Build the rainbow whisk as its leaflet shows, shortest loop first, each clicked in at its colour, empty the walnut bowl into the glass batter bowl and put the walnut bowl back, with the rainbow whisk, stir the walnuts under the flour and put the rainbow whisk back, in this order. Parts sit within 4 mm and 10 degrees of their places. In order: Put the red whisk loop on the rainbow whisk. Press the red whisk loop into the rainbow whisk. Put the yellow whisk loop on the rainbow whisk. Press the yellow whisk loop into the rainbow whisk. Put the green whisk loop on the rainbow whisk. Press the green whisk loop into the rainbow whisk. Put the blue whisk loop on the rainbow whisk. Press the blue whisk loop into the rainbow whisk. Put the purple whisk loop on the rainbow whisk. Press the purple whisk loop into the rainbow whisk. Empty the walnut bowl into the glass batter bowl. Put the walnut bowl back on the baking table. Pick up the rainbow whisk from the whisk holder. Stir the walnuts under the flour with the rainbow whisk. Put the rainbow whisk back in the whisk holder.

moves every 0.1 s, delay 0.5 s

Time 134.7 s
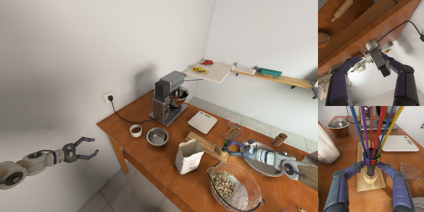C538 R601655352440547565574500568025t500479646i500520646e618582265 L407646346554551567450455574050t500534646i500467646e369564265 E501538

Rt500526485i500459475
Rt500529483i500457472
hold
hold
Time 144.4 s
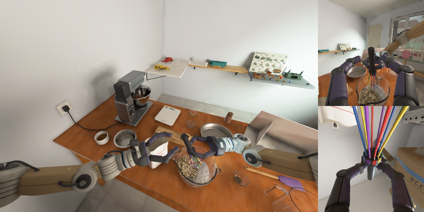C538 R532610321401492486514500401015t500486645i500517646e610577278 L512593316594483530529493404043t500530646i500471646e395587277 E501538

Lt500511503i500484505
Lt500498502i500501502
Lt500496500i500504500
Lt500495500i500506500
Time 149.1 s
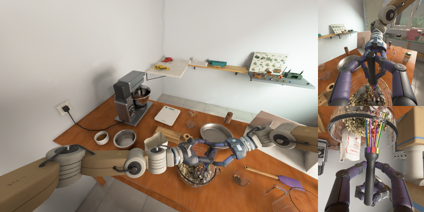C538 R556626321413548488514500401015t500484645i500515645e622552278 L553607320594516530530499405015t500516645i500484646e430585290 E501538

R463506477 L468505474e467504491
R472503466 L479502464e475507489
R486501459 L494500459e487509489
R500499457i500459474 L508498459e501511492
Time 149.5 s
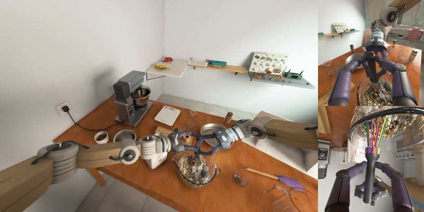C538 R546631332414549487514500401015t500484645i500516645e609559287 L541612333594516530531498405015t500515645i500484646e426583291 E501538

R515498463 L522497466e516511495
R527497472 L532496476e527510499
R535495487 L538494491e536505503
R538493501 L538493505e538499506
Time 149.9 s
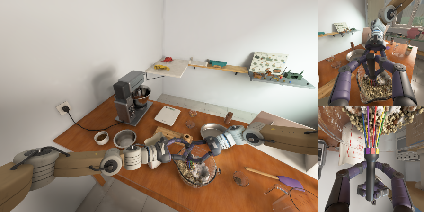C538 R535633323414549489513501401014t500484645i500515645e610559286 L529614322594516530531498405015t500516645i500485646e412585287 E501538

R534490518 L532490520e534492510
R527489531t500531483i500461474 L522489532e528487512
R512487540 L506487540e515483513
R495487543 L490487542e502482512
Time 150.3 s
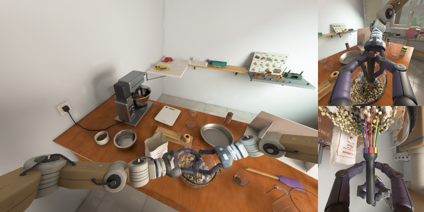C538 R543632312413549489513502401015t500483646i500514645e621557278 L540613310594516530530499405015t500516645i500485646e417590285 E501538

R476489539 L473489536e486485511
R463492529 L460492525e472489507
R455496510 L454496506e461495501
R454500492 L455500489e458499495
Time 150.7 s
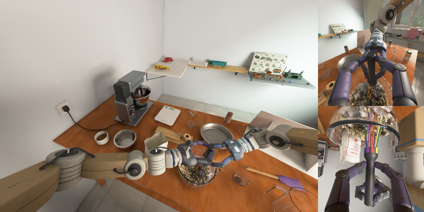C538 R555629321413548488514501401015t500483646i500514645e620555278 L552610320594516530530499405015t500516645i500485646e431587289 E501538

R461505473 L465504472
R471506463 L476506463
R484504472 L489504472
R491501487
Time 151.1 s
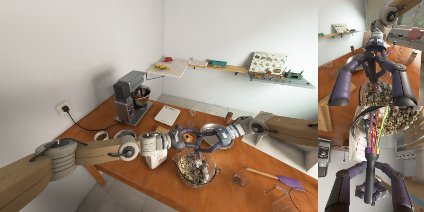C538 R545626334414549487514500401015t500484645i500515645e609556287 L541607334594516530531498405015t500516645i500485646e425582292 E501538

hold
hold
L499498499
hold
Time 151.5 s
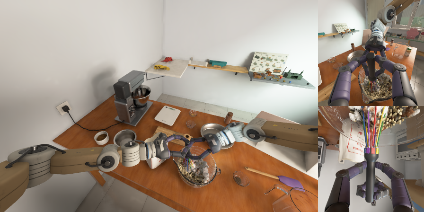C538 R533628324414549489514501401014t500484645i500515645e611557286 L528610323594516530530499405015t500516645i500485646e410583288 E501538

hold
hold
hold
hold
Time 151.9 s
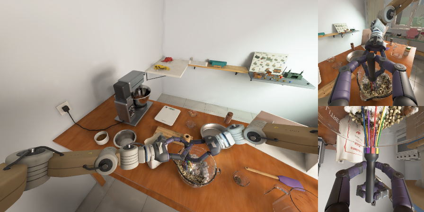C538 R532629323414549489514501401014t500484645i500515645e612558285 L527610322594516530530499405015t500516645i500485646e408584287 E501538

hold
hold
hold
hold
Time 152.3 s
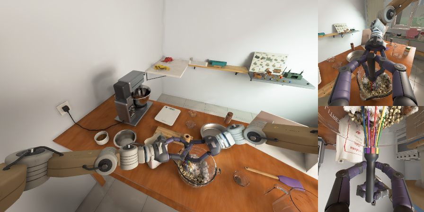C538 R532629323414549489514501401014t500484645i500515645e612558285 L527610322594516530530499405015t500516645i500485646e408584287 E501538

hold
hold
hold
hold
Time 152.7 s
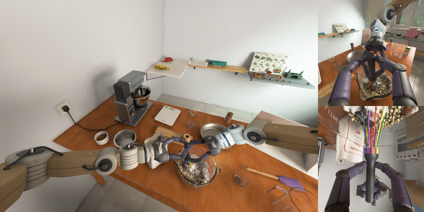C538 R532629323414549489514501401014t500484645i500515645e612558285 L527610322594516530530499405015t500516645i500485646e408584287 E501538

hold
hold
hold
hold
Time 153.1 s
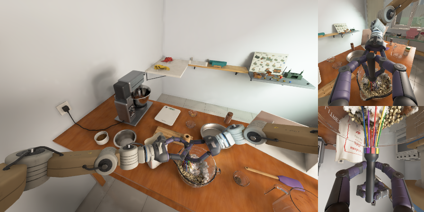C538 R532629323414549489514501401014t500484645i500515645e612558285 L527610322594516530530499405015t500516645i500485646e408584287 E501538

hold
hold
hold
hold
